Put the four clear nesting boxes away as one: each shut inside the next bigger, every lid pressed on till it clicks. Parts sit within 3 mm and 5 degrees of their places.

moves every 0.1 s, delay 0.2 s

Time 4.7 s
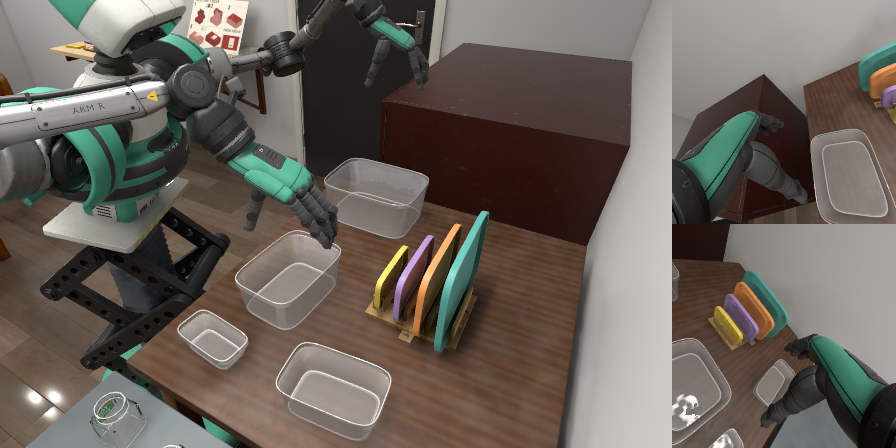C535 R480587376500600501599500485096t515488623i521606624m504606625r487607622l472604602e383540334 L529570494500600500401500514096t515512623i521394624m504394625r487393622l472396602e461569553

hold
B502501495
B507505482
B514510466
B520514452
B524517441
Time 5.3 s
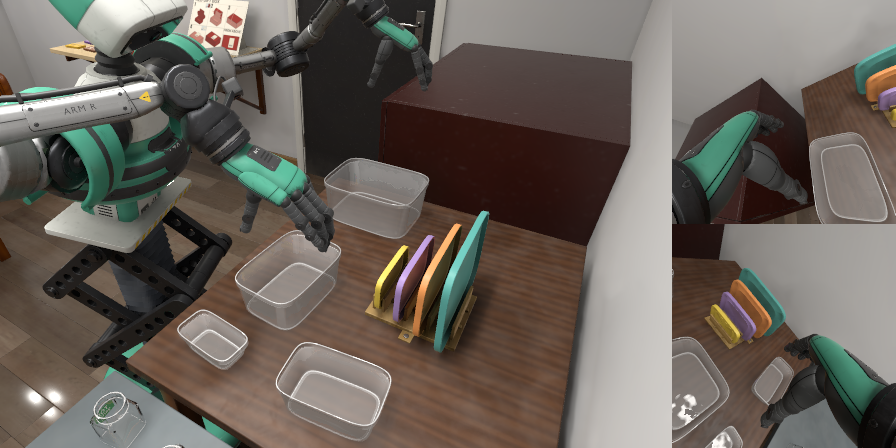C535 R478587373500600501598500480096t515488623i521606624m504606625r487607622l472604602e380540336 L533569487500600500402500519096t515512623i521394624m504394625r487393622l472396602e469569550

L502501500 B527518434
B528518433
B526517437
B521515446
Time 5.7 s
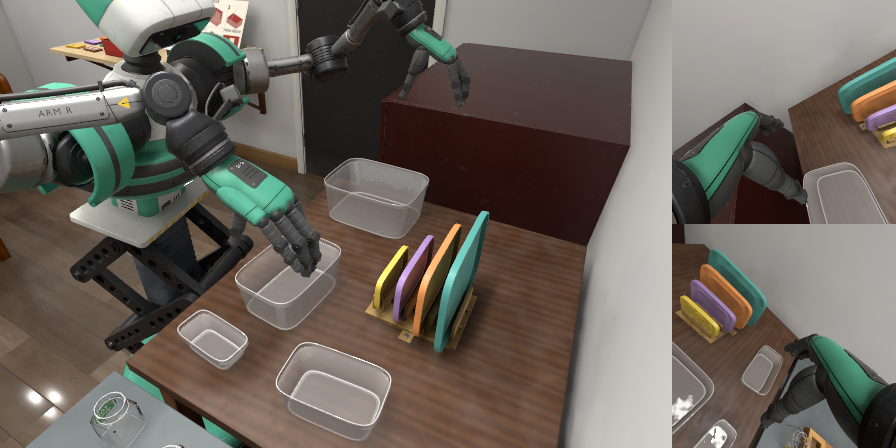C535 R474587361500600501593501462096t515488623i521606624m504606625r487607622l472604602e370540343 L549570464499600500407499537096t515512623i521394624m504394625r487393622l472396602e497569537

B516511460
B509507477
hold
hold
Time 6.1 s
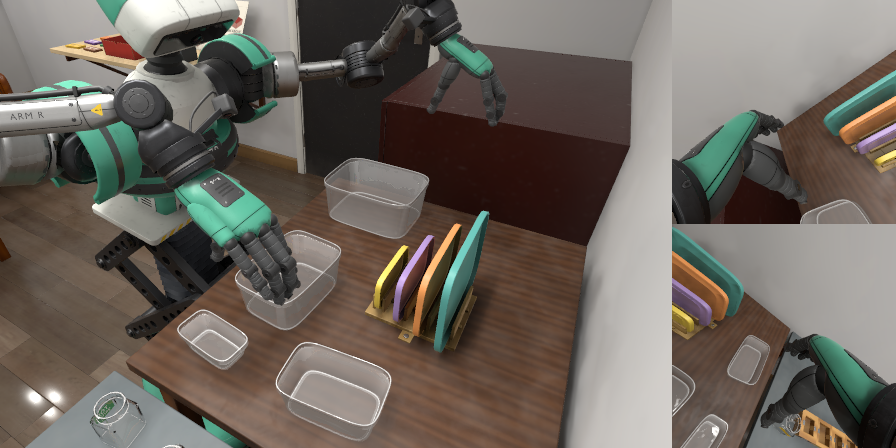C535 R470587354500600501587501451096t515488623i521606624m504606625r487607622l472604602e364540349 L557570446499600500412499548096t515512623i521394624m504394625r487393622l472396602e514569526

hold
hold
R501500500
hold
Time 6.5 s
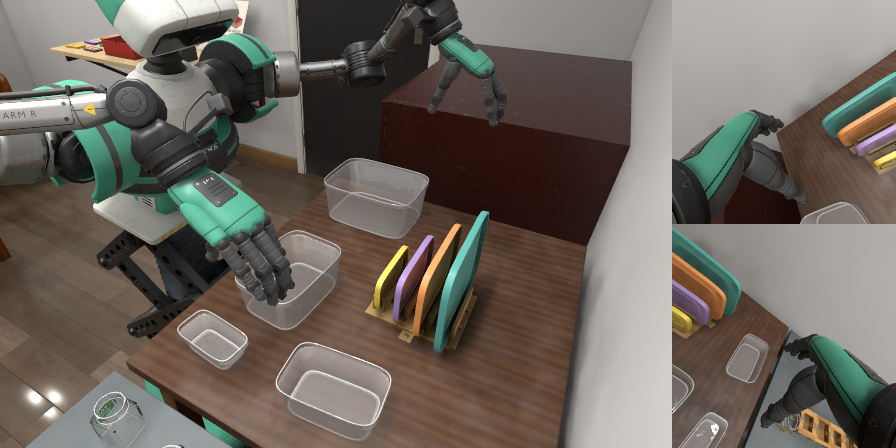C535 R469587354500600501587500451096t515488623i521606624m504606625r487607622l472604602e363540349 L556570446500600500412500548096t515512623i521394624m504394625r487393622l472396602e514569525

hold
hold
hold
Ri501500500r500494501l500499500
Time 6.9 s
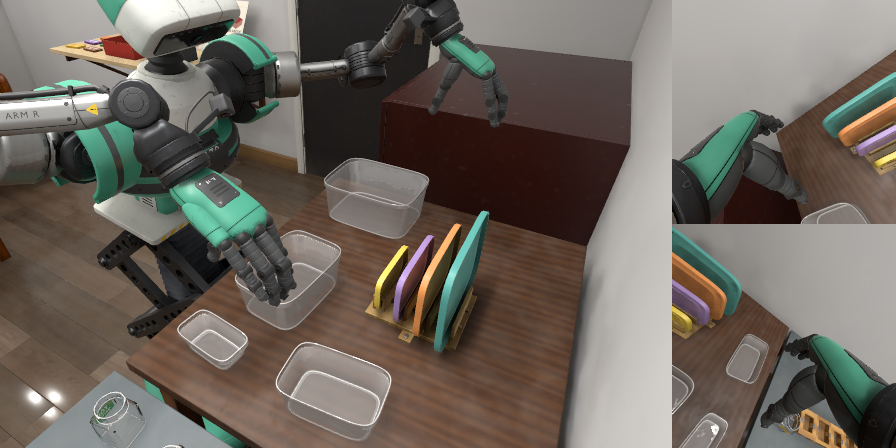C535 R469587354500600501587501451096t515488623i521606624m504606625r487607622l472604602e363540349 L557570446500600500412499548096t515512623i521394624m504394625r487393622l472396602e514569526

Ri502500500m501500500r500467498l502482507
Rm502500500r502439474l505451500
Rm502500500r502446453l507438474
Ri501500500r504472453l505458454
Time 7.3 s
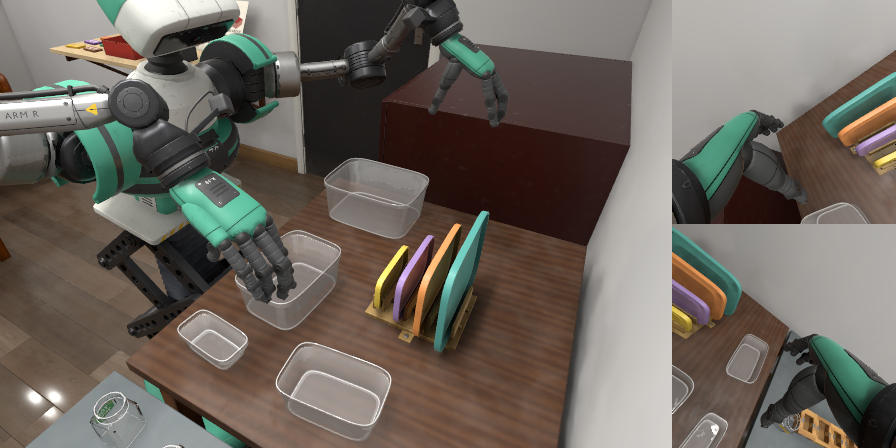C535 R469587354500600501587501451096t515488623i523605624m505606625r486568617l473581609e363540349 L557570446499600500412499548096t515512623i521394624m504394625r487393622l472396602e514569526

Rr502494474l503485462
Rr500499492l500501483
Rr500500494l501501494
Rl501501496
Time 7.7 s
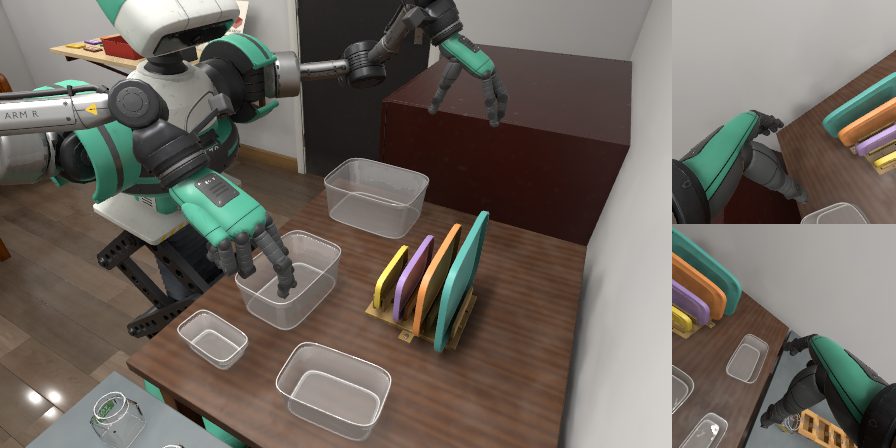C535 R469587354500600501587501451096t515488623i524605624m506606625r490540570l478538563e363540349 L557570446499600500412499548096t515512623i521394624m504394625r487393622l472396602e514569526

Rr500500498l500500498 Li501500500r500507501l500501501
Rr500500499l500500499 Li502500500m501500500r500533498l501518507
Lm502500500r501561474l505549500
Li502500500r502554453l507562474
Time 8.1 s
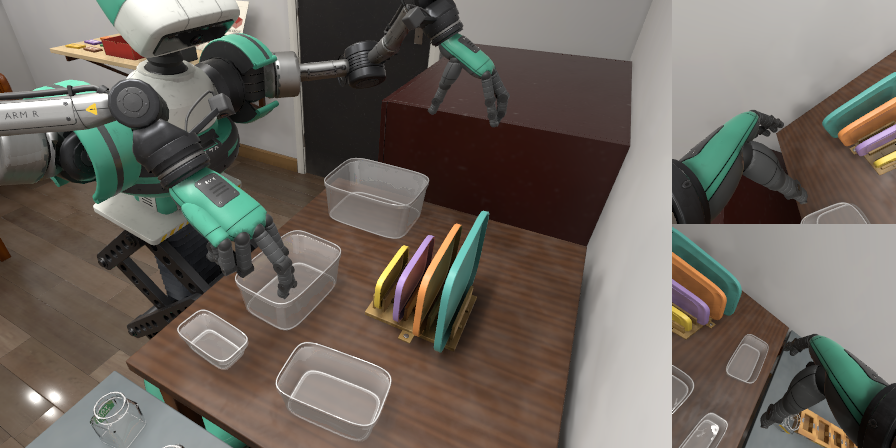C535 R469587354500600501587501451096t515488623i524605624m506606625r490540566l479539560e363540349 L557570446499600500412499548096t515512623i522395624m504394625r487406623l472401605e514569526

Lr500528451l505541454
Lr501506474l502515462
Lr501501493l500500481
Lr501500498
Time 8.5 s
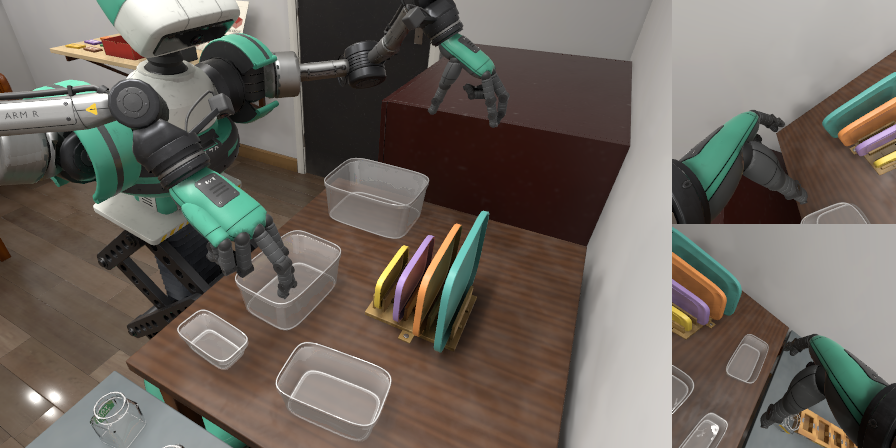C535 R469587354500600501587501451096t515488623i524605624m506606625r490540566l479539560e363540349 L557570446500600500412499548096t515512623i524395624m506394625r489460570l479462566e514569526

R494498495t500505501i500492501m500495500 L498502499500504500500t500495501i500508501m500505500r500500496l500499497
R481495484t500510501i500486501m500489500 L494505497500513500500t500490501i500514501m500511500
R472493478t500511501i500486500m500488500 L492507495500518500500t500489501i500514500m500512500r500500498
R472493480t500513500i500489500m500488500 L491507494500518500500t500487500i500511500m500512500
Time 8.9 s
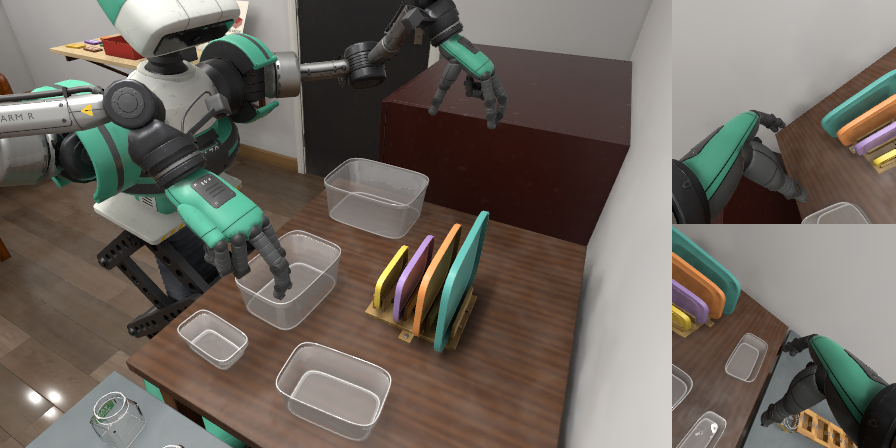C535 R466586351500600501587501451091t515493624i524597626m506601625r490540566l479539560e360546348 L556571446499600500417499555090t515507624i524403626m506399625r490460567l478461560e514570526

R477494483499500500500t500512500i500488500m500488500e511581487 L493507495500516500500t500488500i500512500m500512500e499504503
R479495484t500512500i500487500m500488500 L495507496500515500500t500488500i500513500m500512500
R476496482t500513500i500488500m500488500 L494507497499516500500t500487500i500512500m500512500
R467492475t500511500i500488500m500488500 L490510495499522500500t500489500i500512500m500512500
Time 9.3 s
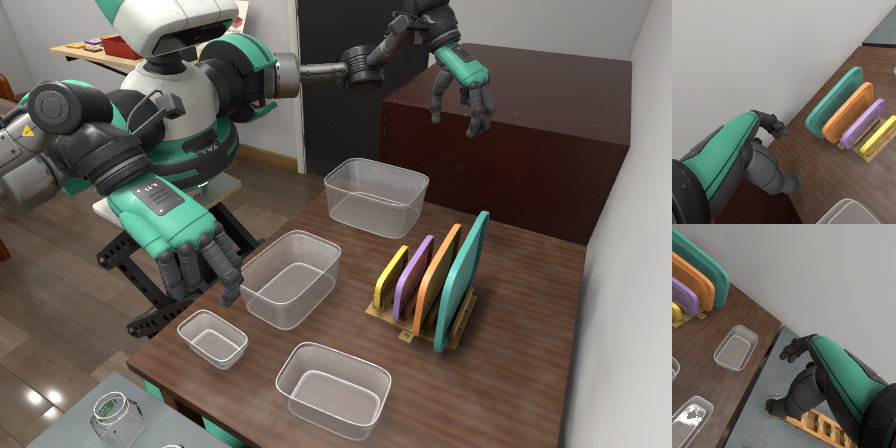C535 R456583344501600501587499451059t515508624i524580625m506585625r490540566l479539560e362579343 L553574444500600501433499574059t515492624i524420625m506415625r490460566l478461560e513572528

R457489467t500510500i500490500m500488500e496530509 L487513493500529500500t500490500i500512500m500512500
R451489463t500509500i500495500m500489500e486516511 L485514491500533501500t500491500i500505500m500512500
R451488462499500501500t500508500i500497500m500495500e481506510 L485514490500534501500t500490500i500505500m500505500
R457488467t500503500m500497500e482499508 L486515490500534500500t500495500m500505500
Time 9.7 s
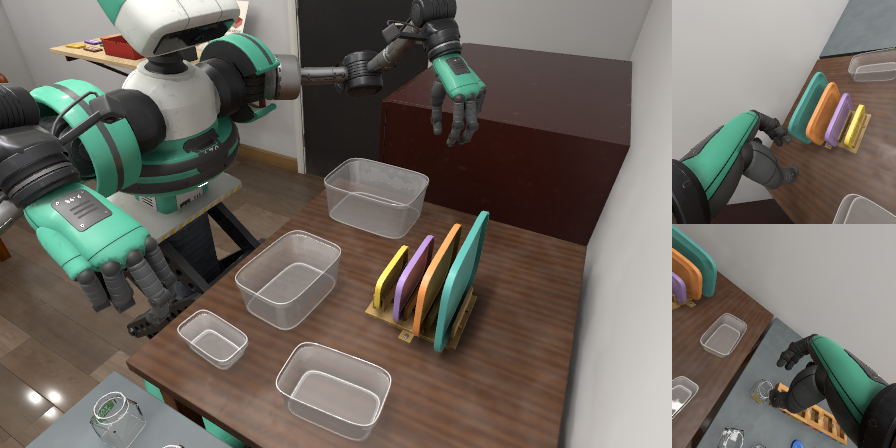C535 R439580331501600501587500451032t515522624i524568625m506570625r490540566l479539560e361594347 L547580441500600500467499595031t515478624i524433625m506431625r490460566l478461560e513576528

R465491474t500499500e487498506 L486516491500534500500t500496500
R479493484t500504499i500497499m500496499l500500499 L486514491500534500500i500502499m500502499
R492497494t500502500i500499500m500499500l501500500 L486515491500534500500t500492498i499504499m500504498r500500498l501500498
Rt500503500i500499500m500499500l501500500 L486516491500533500500t500499500i500501500m500501500r500500499l501500500
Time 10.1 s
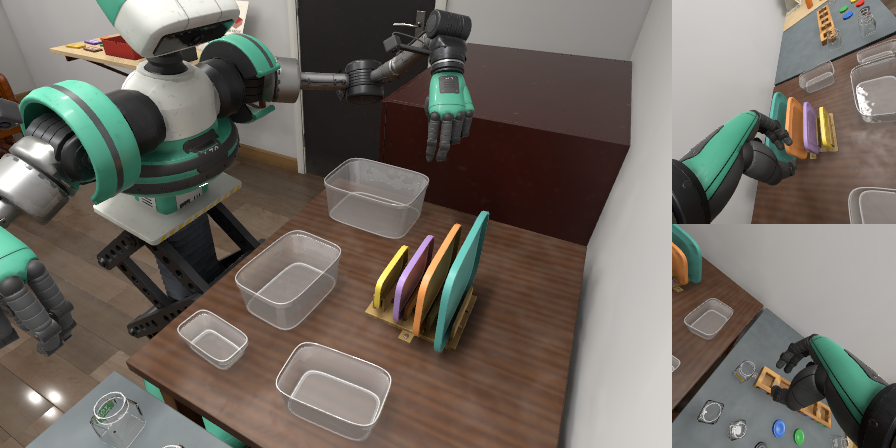C535 R424576320501600501587499451026t515525624i524566625m506566625r490540566l479539559e356594349 L541586437500600501518500598021t515472625i524436625m506435625r490460566l478461560e514580522

Rt500500501i500501500m500501500 L486515491500533500500t500495499i500502500m500502500l500500499
Ri500501500 L486514491500534500500t500502501i500498501m500499501r500500501l500500501
L486514490500534500500
L485514490500534500500i500498500e502494474
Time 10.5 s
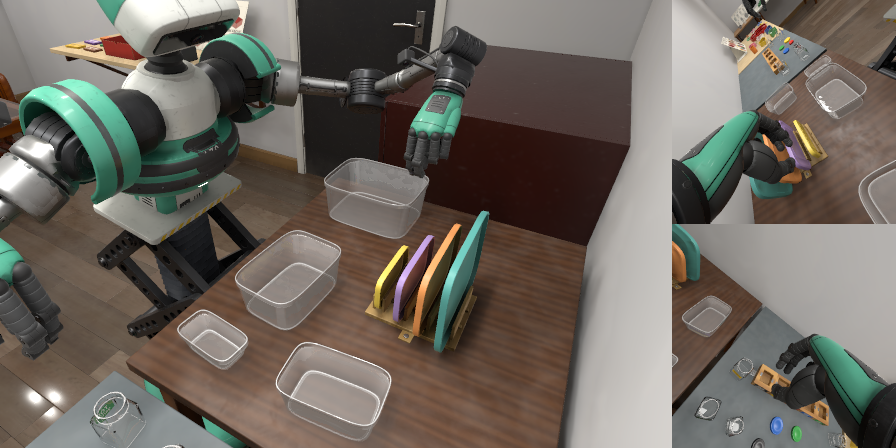C535 R424576319500600500587500451023t515527625i524566625m506566625r490540566l479539559e356594349 L535593433500600500563500578015t515468624i524438625m506437625r490460565l479461559e515582512

Rt500500499 L484513490501534500500e502486478
L484511490501534500500e501481478
L484511489500534500500e499481477
L479512486500533500500e498480476
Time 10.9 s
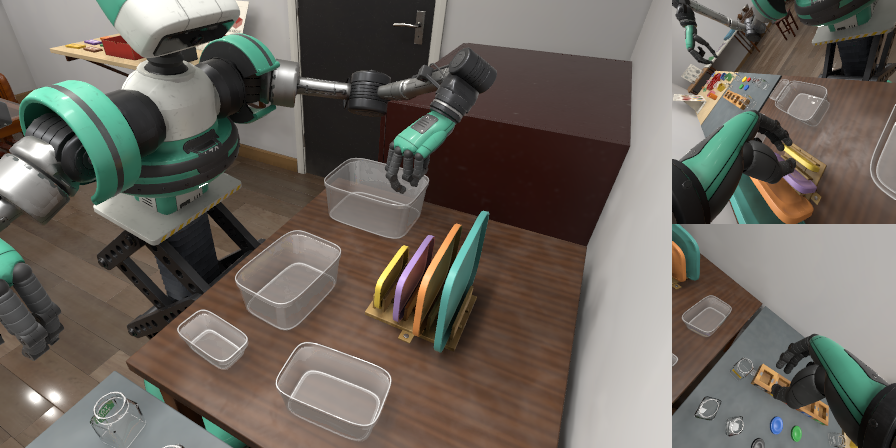C535 R424576319500600500587500451024t515527624i524566625m506566625r490540566l479539559e356594349 L529598428500600501593500537018t515470625i524436625m506436625r490460566l479461560e516578501

L472514483500532500500e496482476
L464514477500531500500e494481471
L457514472500530500500e491482465
L452513469500529500500e487487461
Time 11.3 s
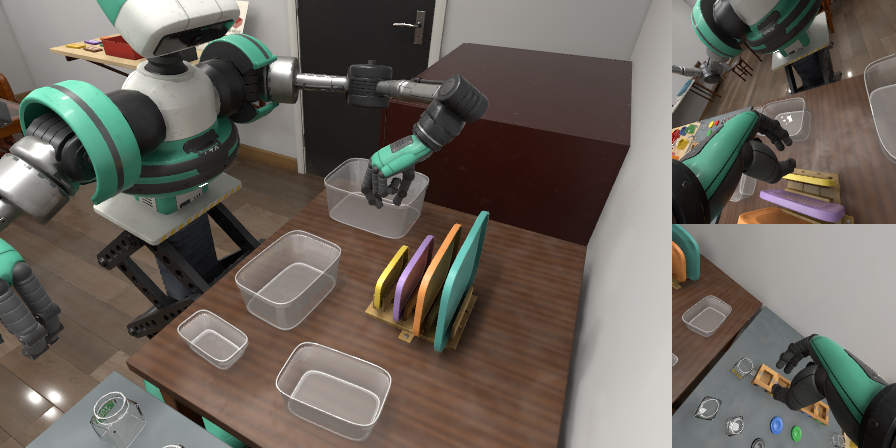C535 R424576319500600500587500451024t515527624i524566625m506566625r490540566l479539559e356594349 L515605419500600500599500484018t515470625i524436625m506436625r490460566l479461560e514569490

L451511468500528500500e482487458
L454515471500523500500e481493461
R499500500 L459521474500517500500e482504467
L469525480500509500500e486511475
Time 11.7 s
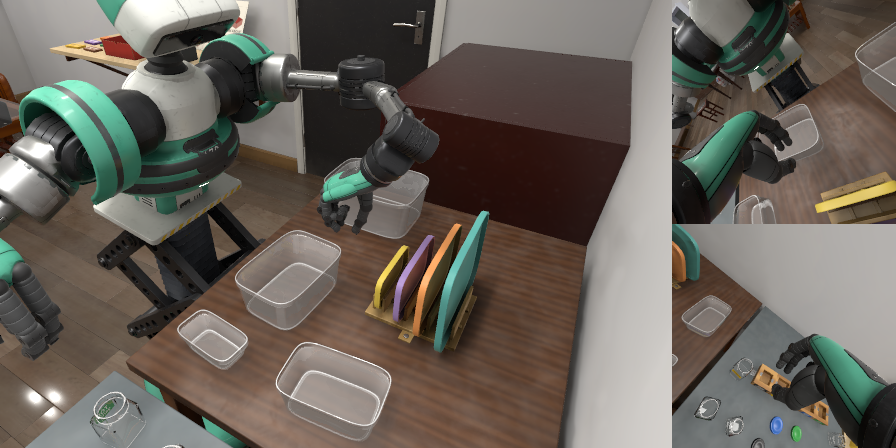C535 R424576319500600500587500451024t515527624i524566625m506566625r490540566l479539559e356593349 L497610407500600501587500452018t515470625i524436625m506436625r490460566l479461560e507564473

L479524486e491512486
L489515493499500501500e496507494
hold
hold
